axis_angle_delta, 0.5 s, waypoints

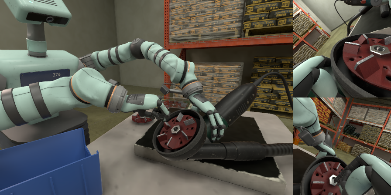R 684 34 901, 24 55 -80, 90 17 39, 0, tips 18 37 67, 14 40 105, 5 37 63. L 770 124 845, 8 -10 -99, -91 39 -11, 56, tips -1 -7 103, 20 -74 106, 6 -77 106. Camera 857 -287 1066, -54 79 -27, 83 56 -3

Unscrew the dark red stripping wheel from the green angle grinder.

right position: -0.3 0.1 0.1; rotation: 0.60 -0.77 -0.21 0.2; thumb: 0.0 0.1 0.1; index: -0.1 0.1 0.0; middle: 0.0 0.0 0.0
left position: -0.1 0.2 0.2; rotation: 0.21 0.10 0.97 1.2; gripper: 4.1; thumb: 1.7 -4.5 -1.4; index: -0.3 3.0 -0.6; middle: -0.2 2.0 -0.4
